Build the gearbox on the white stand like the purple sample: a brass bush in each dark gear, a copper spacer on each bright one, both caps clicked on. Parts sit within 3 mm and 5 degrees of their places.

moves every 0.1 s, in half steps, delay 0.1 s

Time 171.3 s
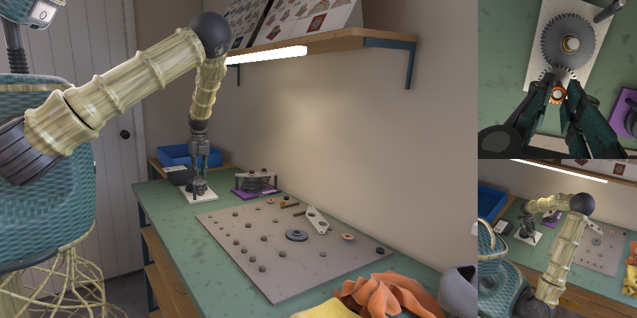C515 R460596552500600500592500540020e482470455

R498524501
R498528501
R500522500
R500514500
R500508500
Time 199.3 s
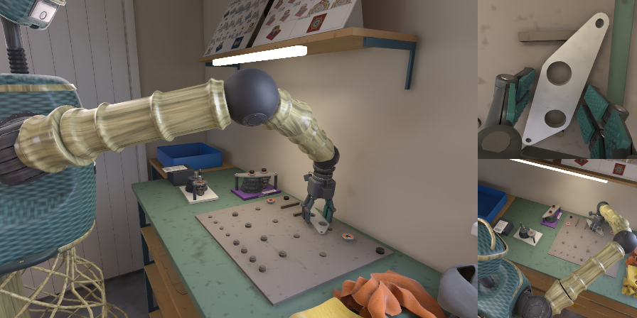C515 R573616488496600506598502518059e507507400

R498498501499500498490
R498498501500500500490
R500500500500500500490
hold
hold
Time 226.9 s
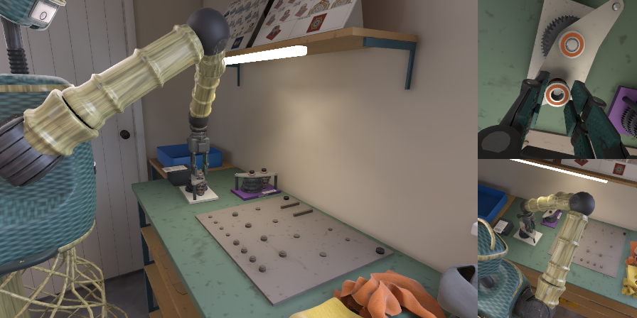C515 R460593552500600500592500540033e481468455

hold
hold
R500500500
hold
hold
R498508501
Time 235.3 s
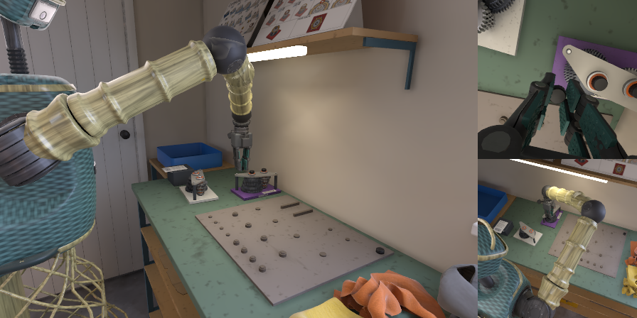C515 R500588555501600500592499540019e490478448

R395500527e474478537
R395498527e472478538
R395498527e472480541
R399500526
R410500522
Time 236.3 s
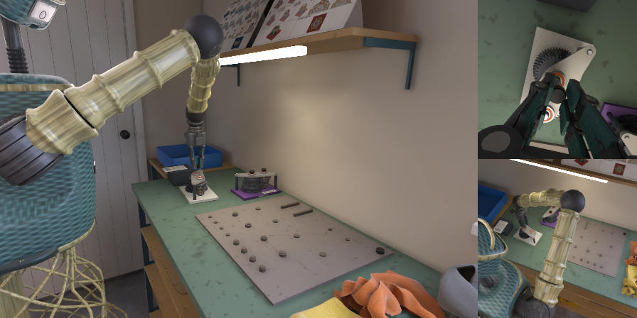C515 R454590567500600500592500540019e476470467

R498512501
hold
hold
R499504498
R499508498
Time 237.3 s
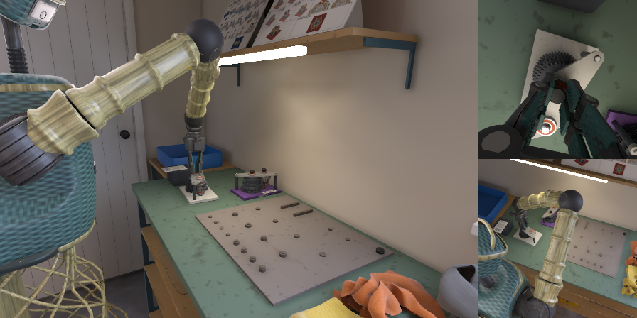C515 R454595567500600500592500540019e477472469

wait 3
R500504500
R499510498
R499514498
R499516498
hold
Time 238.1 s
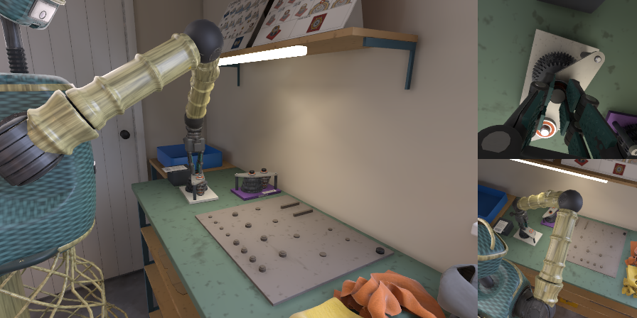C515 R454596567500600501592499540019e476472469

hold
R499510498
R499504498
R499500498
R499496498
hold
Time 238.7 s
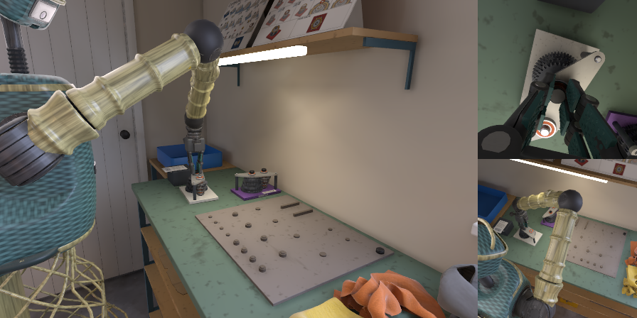C515 R454596567500600501592500540019e476472469

R499494498
hold
hold
R499494498500500500511
hold
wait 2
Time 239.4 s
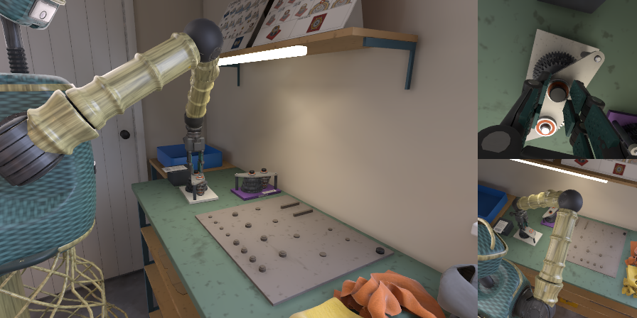C515 R454595567500600501592500540030e476471469

R502490499e505502493
R505468496e504494483
R517460486500500500505
R536472468
R559488452
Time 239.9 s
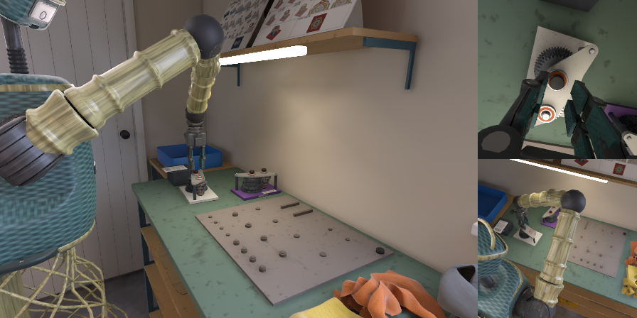C515 R458588564500600500592500540035e478469462

R577498439e534502431
R584502432e538508423
R584502429e535508422
R584502429e530506423
R585502430e527508426
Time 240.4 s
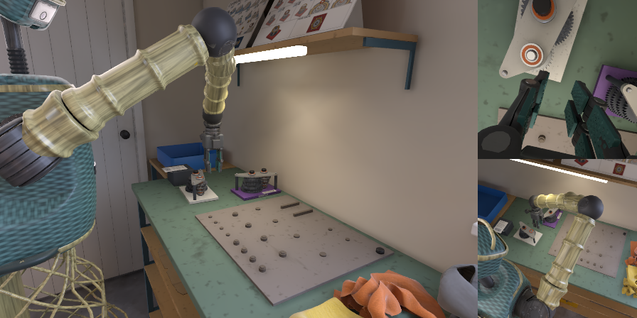C515 R480588545500600501591500540035e487470441

R585502430e524510426
R585502430e523512427
R585504430e520514429
R585504430e517514429
R585506430e514516432
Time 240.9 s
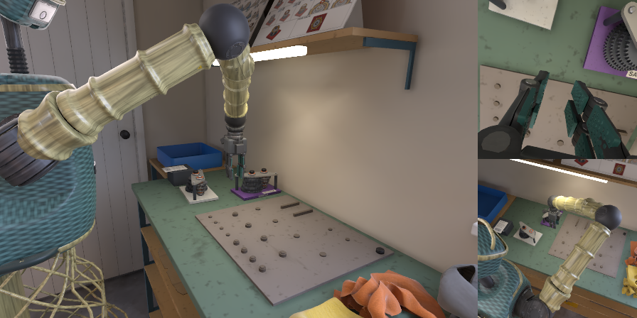C515 R504589526500600501591500540035e494474421

R584506429e514518435
R582510430e513522437
R584512432e511522441
R584514432e510524446
R585512430e508524447
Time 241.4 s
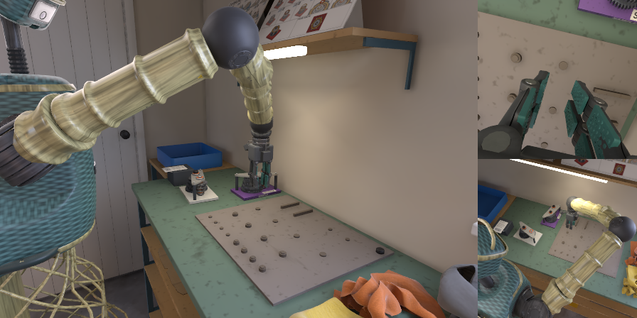C515 R525592508499600500591501540035e497479406

R584512432e508526450
R584512432e507526455
R582514430e506526457
R582514430e505528459
R584512432e506530464
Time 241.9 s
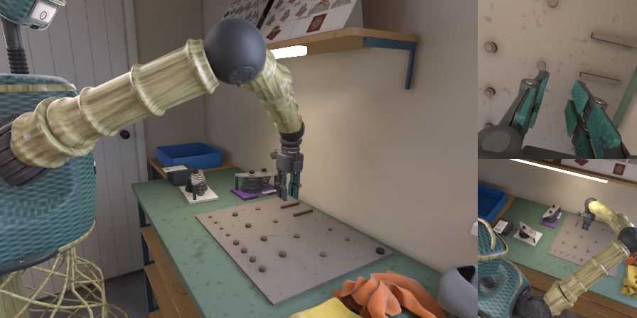C515 R548595489499600500591501541035e499486392

R584512432e505526468
R584514432e506528472
R584512432e507532476
R584512432e505532478
R582514430
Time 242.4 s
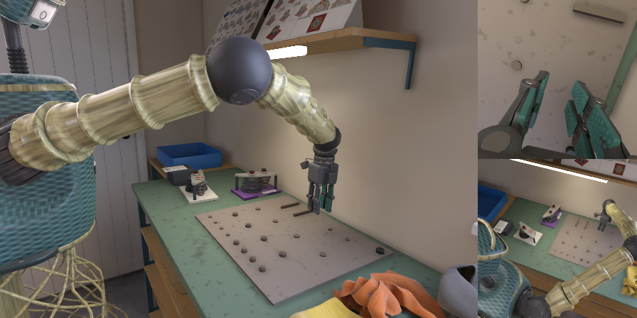C515 R574599468499600500591501541035e502497383

R584514432
R584512432
R582512433e509540495
R579512433
R570512440
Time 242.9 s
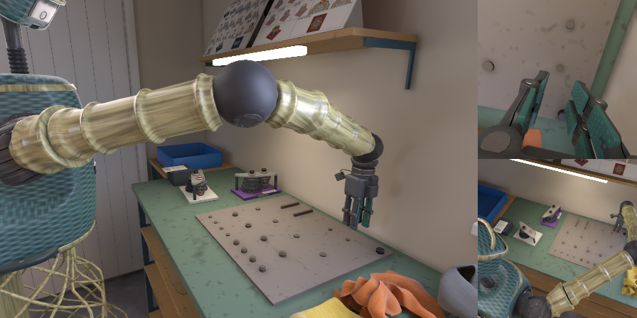C515 R594603451499600500591501541035e504505382

R559508455
R543506467
R526504478
R514500489
hold
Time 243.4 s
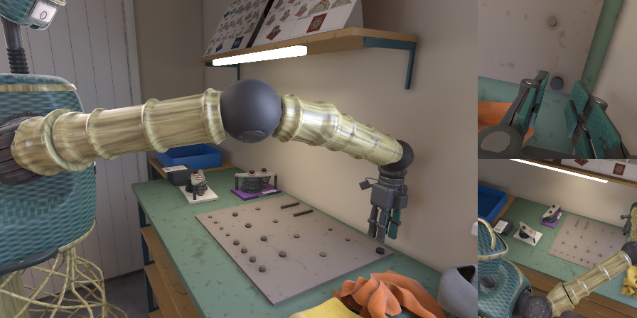C515 R607605440499600500591501541035e506513385

hold
hold
hold
R500500500
R500502500
R497516503
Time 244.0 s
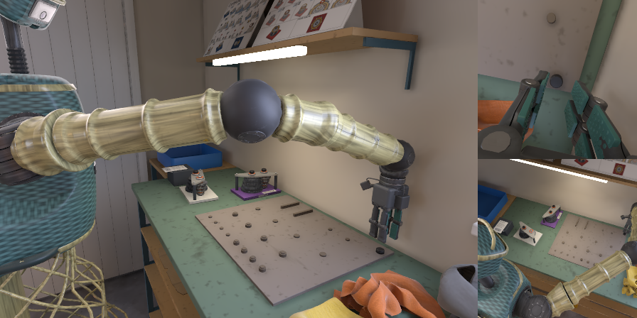C515 R608605440500600500591500541035e506512385

R496532501
R496540501
R497538500e502524496
R497532500
R497524500
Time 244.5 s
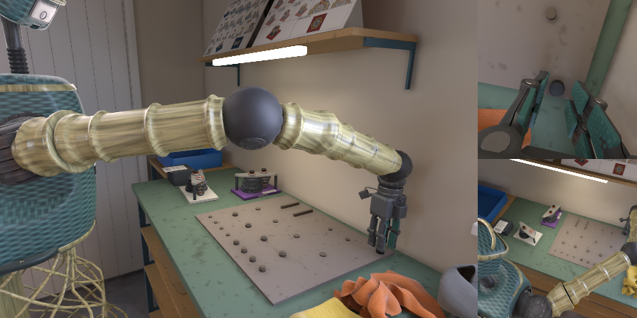C515 R607614440499600500591501541035e507518385

R498512501
R498506501
hold
hold
R498498501502500499465
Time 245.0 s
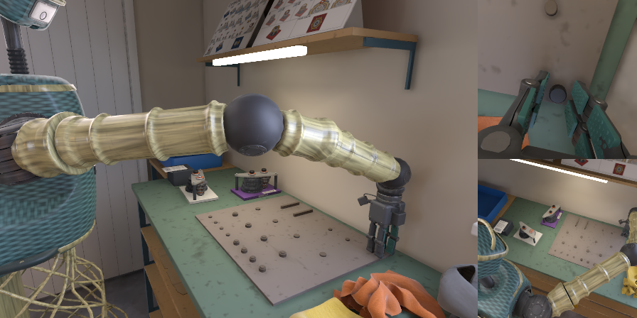C515 R607617440499600500591500541035e507519386

hold
hold
hold
hold
R500498500
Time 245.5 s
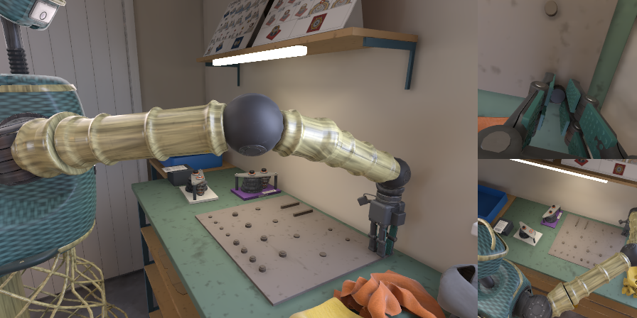C515 R607617440500600501591500541019e507519385

hold
hold
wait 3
R497498503
hold
hold
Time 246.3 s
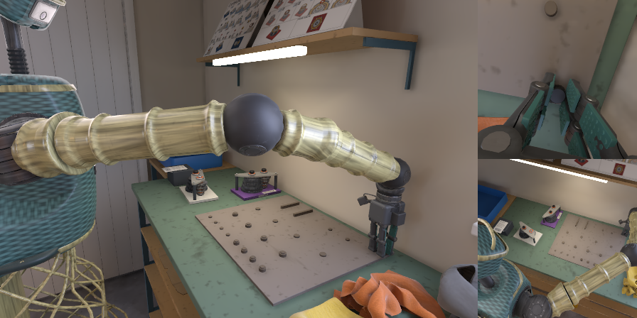C515 R607617440500600501591500541019e507518385

hold
R500480500
R497460503
R486444511
R471442524
R449454542
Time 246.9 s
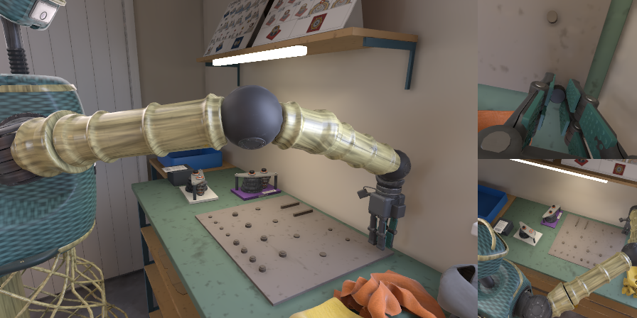C515 R605610441500600501591500541019e506514384

R428474557498500501500e487458485
R417482566e488462489
R414484568e488464492
R414484568e489464499
R414482568e490464503
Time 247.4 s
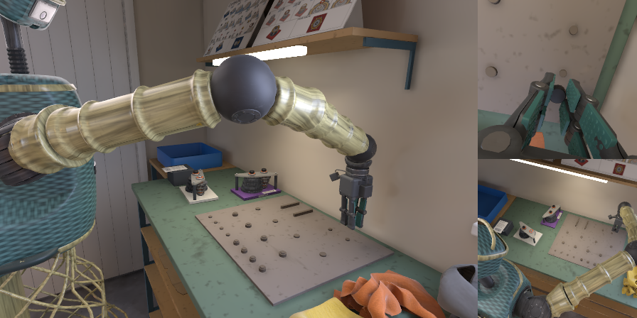C515 R587602455501600500591499540019e502502380

R412484567e491466508
R414484568e493470514
R414484568e494472518
R412484567e493468524
R414484568e493468526
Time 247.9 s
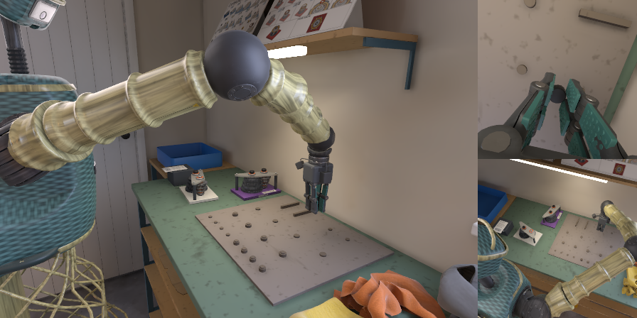C515 R561598475501600500592499540019e499490384

R414484568e494472531
R415486567e494472533
R414486565e495472538
R414484565e495472541
R414482568e493472545
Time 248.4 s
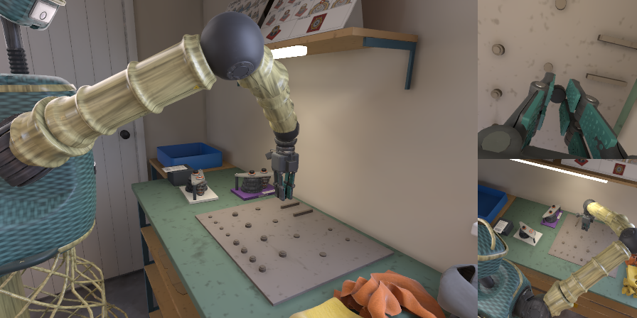C515 R537594493500600500592500540019e497482394

R414484568e492474548
R414486565e492476550
R415486564e490474554
R415484567e489476559
R415486567e488478561
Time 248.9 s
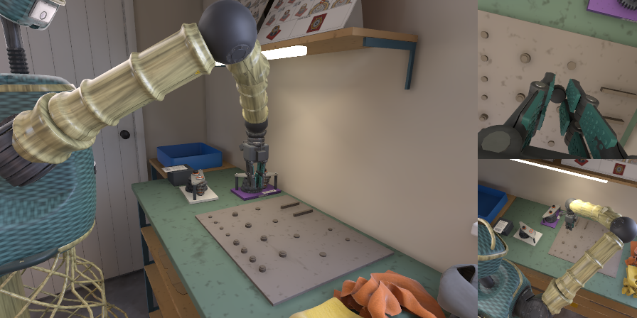C515 R516590509501600500592499540019e495475405

R412490567e488480564
R414492565e485482567
R414496565e483484568
R415496567e483486571
R414498565e480488573
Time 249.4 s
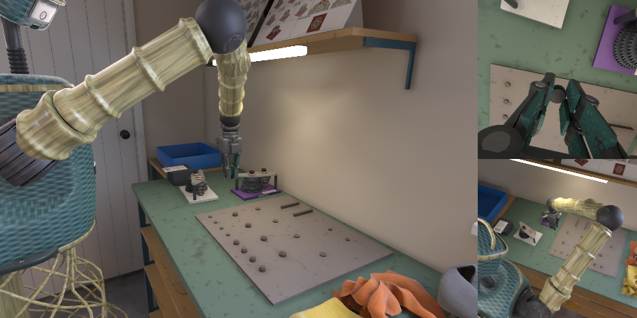C515 R490588529501600500592499540019e490468428

R412500567e478490575
R415498564e476492574
R422498559e475492567
R431502551e477496560
R448508540
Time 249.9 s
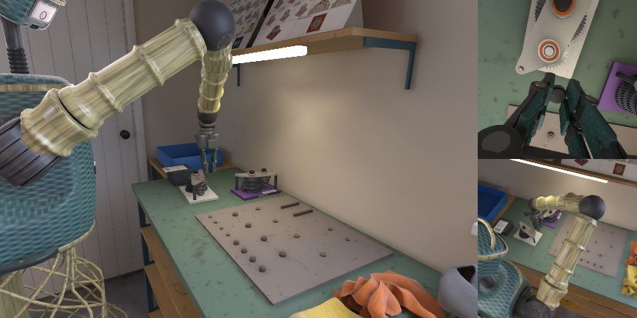C515 R467588547501600500592499540019e483466447

R464516529
R480520516
R492520506
R500512500
hold
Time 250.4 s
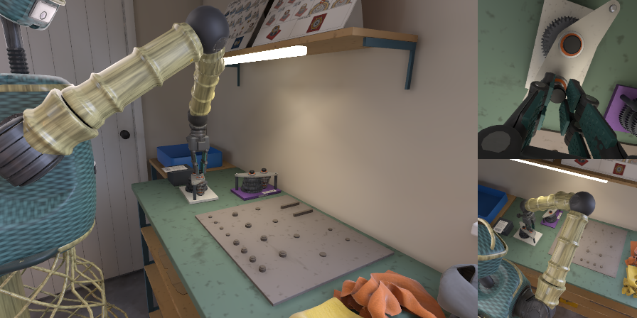C515 R460592552500600500592499540019e481467454

R499500498
hold
hold
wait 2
R500500500
hold
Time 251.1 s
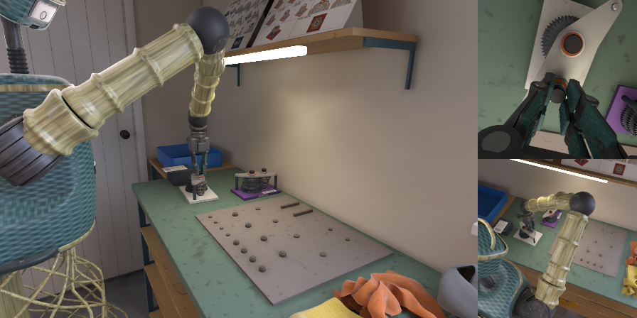C515 R460592552500600501592499540019e481467454

hold
R500504500498500501500
R500510500
R500510500
R498508501
R498508501
R500508500
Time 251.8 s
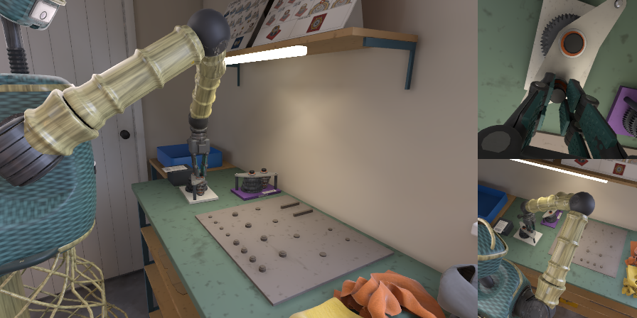C515 R460594552500600500592500540019e481469455

hold
hold
R500506500
R500510500
R500514500e505510503
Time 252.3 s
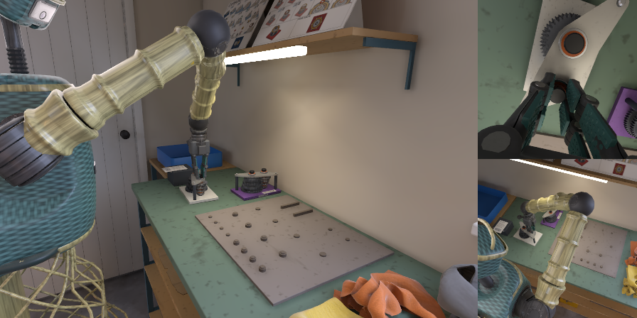C515 R460595552500600500592500540019e482469456

R500516500e505512503
R500516500
hold
R500510500
R500504500
R500500500
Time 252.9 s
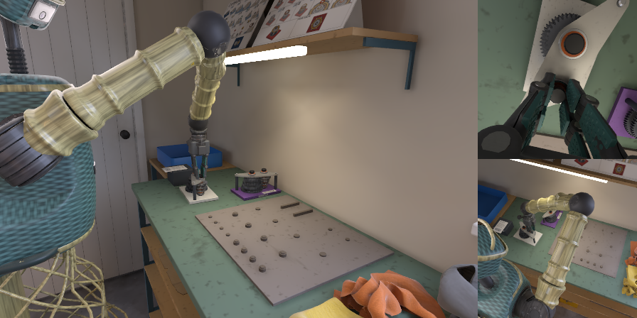C515 R460596552500600500592500540019e482469455

R500496500
hold
hold
R500496500500500500511
hold
hold
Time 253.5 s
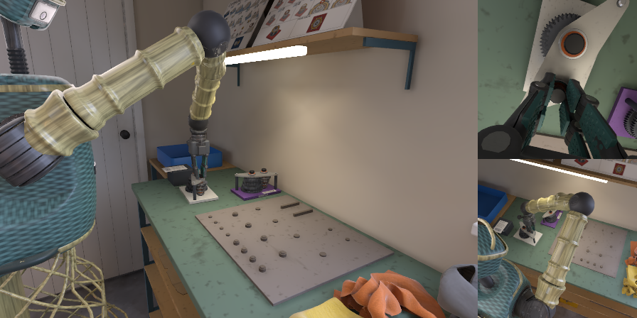C515 R460595552500600500592500540030e482469455

hold
R500486500
R500462500
R505444493500500500540e497478471
R514436483500500500540e503478456
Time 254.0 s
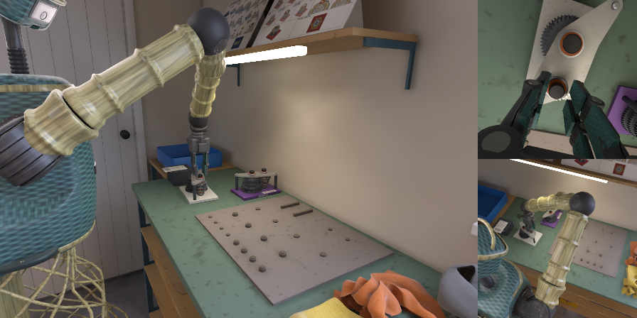C515 R460591552500600500592500540030e481467454

R533444465500500500540e507478440
R554460446500500500540e514486426
R566476433500500500526e521496418
R569482430e520500417
R563484435e516502425
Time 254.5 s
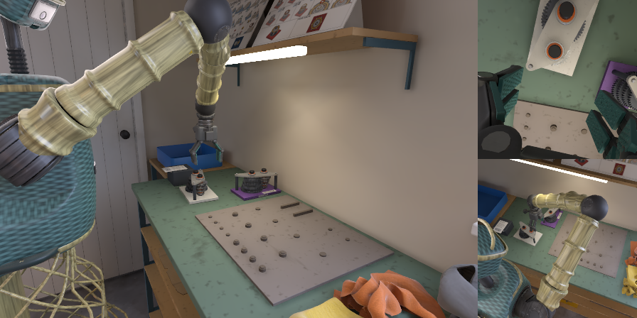C515 R473578539500600501592500540100e485462431

R552486447e512502439
R538490461e507500458
R524496475e504500476
R513498487e501502489
hold
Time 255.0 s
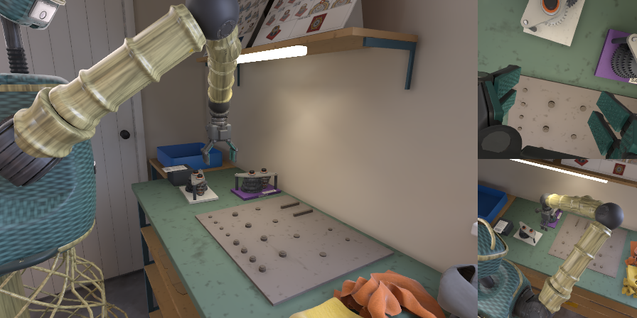C515 R484575528500600501592500540100e487463420

hold
hold
hold
R500500500
hold
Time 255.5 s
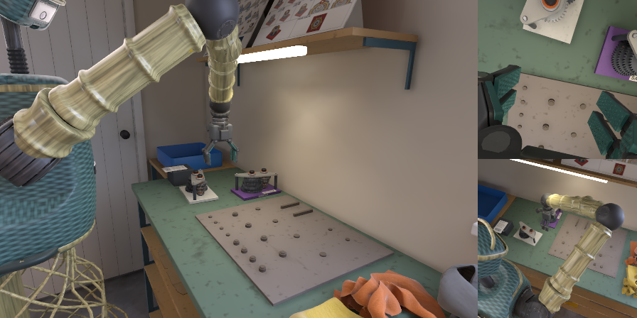C515 R485575527500600500592500540100e487463420

hold
hold
hold
hold
hold
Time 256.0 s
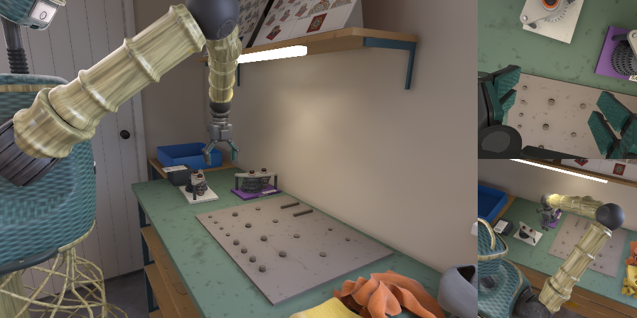C515 R485575527500600500592500540100e487463420

hold
hold
hold
hold
hold
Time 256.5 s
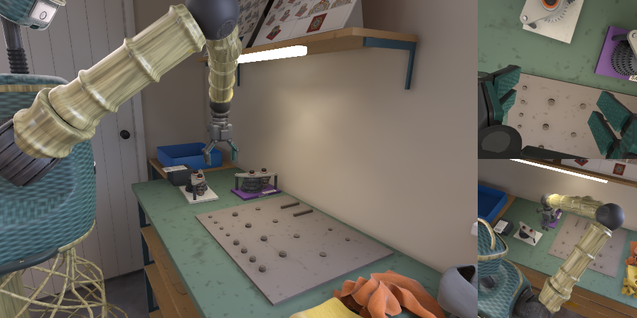C515 R485575527500600500592500540100e487463420

done
